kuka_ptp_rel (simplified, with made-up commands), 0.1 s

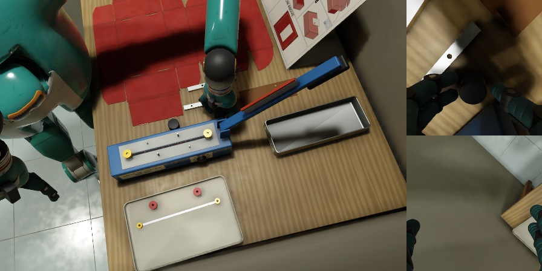R joints 121 41 -83 110 101 -107 -18, 391 -91 285, 20 -43 -88, -27 84 -48, 126, tips 0 -75 146, 12 74 147, -12 74 147. L joints 42 90 -53 117 -100 68 59, 352 396 24, 1 0 -100, 95 31 1, 38, tips 0 28 145, 12 -27 147, -12 -27 147. Torso joints 474. Base. Camera 643 172 829, -30 17 -94, 58 81 -5

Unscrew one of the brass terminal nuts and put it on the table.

L: PTP_REL {A1 0.72, A2 1.27, A3 0.87, A4 0.79, A5 1.65, A6 0.91, A7 -0.24}
L: GRIP(30.5)
L: SET_thumb({thumb_x 0.0, thumb_y -2.0, thumb_z 0.5})
L: SET_index({index_x 0.0, index_y 2.6, index_z 0.0})
L: SET_middle({middle_x 0.0, middle_y 2.6, middle_z 0.0})
